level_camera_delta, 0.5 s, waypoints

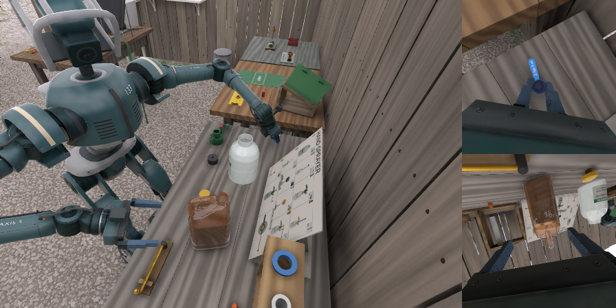R -194 592 350, 96 25 13, -14 0 99, 110. L 237 701 878, 42 87 25, 53 -1 -85, 26. Base. Camera 746, 2 68 74, 100 -3 0

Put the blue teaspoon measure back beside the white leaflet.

L529500444499592498496 B500500500
